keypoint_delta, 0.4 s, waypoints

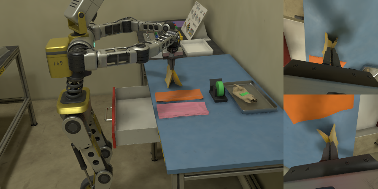R 135 706 1773, -2 97 23, -100 0 -7, 2. L 129 705 1860, 1 100 -9, 100 -1 7, 4. Base. Camera 1713, -3 44 90, 100 6 0

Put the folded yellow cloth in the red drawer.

R469473491496500500505500501 L469473491496501500505501500 B500500500
